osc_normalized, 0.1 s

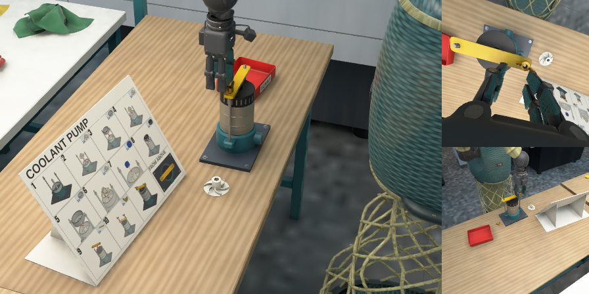R 574 -9 240, 0 -1 -100, 2 100 -1, 43. Camera 122 1357 1131, 25 -75 -61, -95 -31 0

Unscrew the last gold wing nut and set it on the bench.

[-0.071, 0.004, 0.000, 0.005, 0.002, -0.040, 0.23]
